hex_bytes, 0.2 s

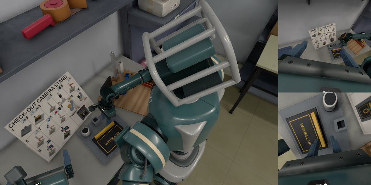R -202 948 556, -17 97 -15, -66 0 75, 37. L -261 501 164, -42 50 76, 90 14 41, 110. Base. Camera 1039, -1 78 62, 100 1 0

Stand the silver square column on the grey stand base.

68E957742798904952A8C800800800800800800000800800800
